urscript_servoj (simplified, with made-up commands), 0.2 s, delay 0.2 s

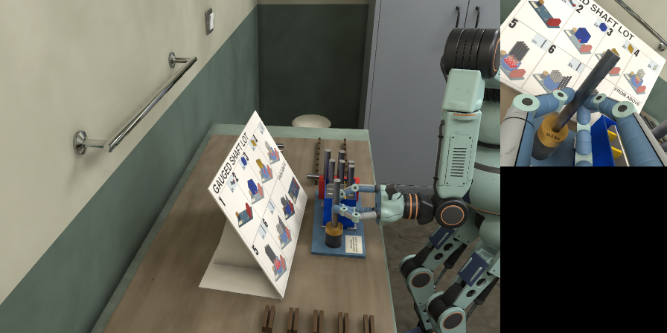R joints -42 55 113 61 -90 79, 513 209 135, 94 -34 -2, -33 -94 6, 8, tips 0 -21 146, 2 5 145, -8 4 143. Torso joints 280. Base. Camera 873 1106 750, -15 -87 -47, -98 18 -3
servoj([-0.7361, 0.9517, 1.9794, 1.0709, -1.5736, 1.3708])
rq_move(241)
set_thumb([0.000, -0.021, 0.146])
set_index([0.002, 0.005, 0.145])
set_middle([-0.008, 0.004, 0.143])
set_torso([0.280])
set_base([0.000, 0.000, 0.0000])

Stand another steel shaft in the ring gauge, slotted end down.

servoj([-0.7345, 0.9588, 1.9727, 1.0701, -1.5682, 1.3679])
rq_move(230)
set_thumb([0.000, 0.003, 0.134])
set_index([-0.022, -0.012, 0.122])
set_middle([0.015, -0.009, 0.126])
set_base([0.000, 0.000, -0.0002])
